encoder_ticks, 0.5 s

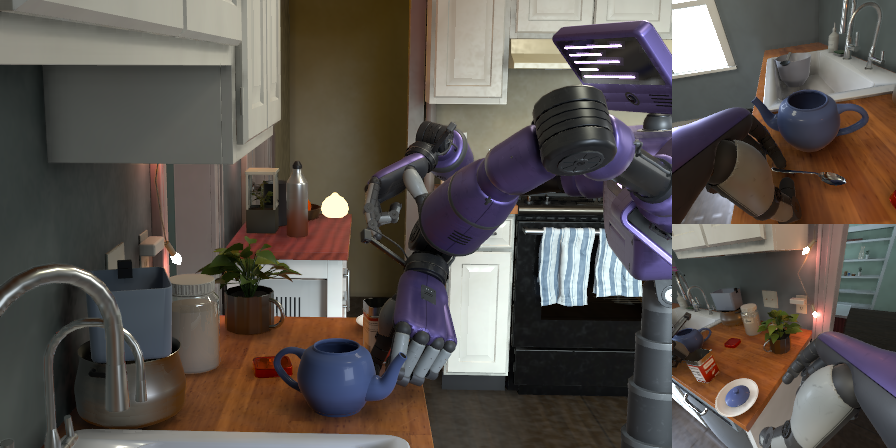R joints 78 37 -58 117 -106 66 -112, 674 7 194, -21 58 -79, 94 34 0, 62, tips 26 21 217, 26 143 220, 11 76 130, -17 70 116, -37 68 104. L joints -47 130 33 123 -111 92 5, 669 611 4, 42 15 -89, 33 -95 -1, 8, tips 29 -58 194, 30 -108 195, 11 -76 121, -17 -71 109, -37 -70 98. Torso joints 403. Camera 495 2158 608, 16 -97 -18, -99 -16 1
2934,2472,1387,3377,837,2795,777,62,26,21,217,26,143,220,11,76,130,-17,70,116,-37,68,104,1517,3522,2422,3451,782,3100,2103,8,29,-58,194,30,-108,195,11,-76,121,-17,-71,109,-37,-70,98,403

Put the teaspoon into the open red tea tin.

2934,2472,1387,3377,836,2795,778,62,26,20,218,26,143,220,10,76,130,-17,71,116,-37,69,103,1553,3491,2412,3473,776,3060,1946,5,29,-61,194,30,-105,195,11,-76,124,-17,-71,111,-37,-69,100,403
